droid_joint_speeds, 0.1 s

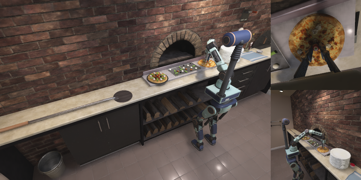R joints 0 53 -55 69 41 79 -52, 562 -286 50, -1 0 -100, 1 -100 0, 28. Torso joints 406. Base. Camera -863 1353 1030, 75 -28 -60, -38 -92 -5

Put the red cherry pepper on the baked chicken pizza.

[0.05, 0.04, 0.04, -0.03, 0.02, 0.01, -0.01, 0.82, 0.000, 0.000, 0.000, 0.00]
